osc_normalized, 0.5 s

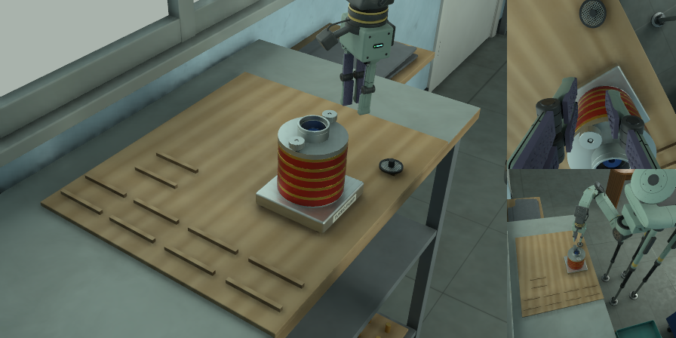R 551 -14 186, 0 0 -100, -84 54 0, 27. Base. Camera 88 918 780, 48 -65 -59, -81 -59 -1

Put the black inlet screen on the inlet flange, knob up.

[-0.237, -0.351, -0.566, 0.007, -0.003, 0.063, 0.54, 0.000, 0.000, 0.000]
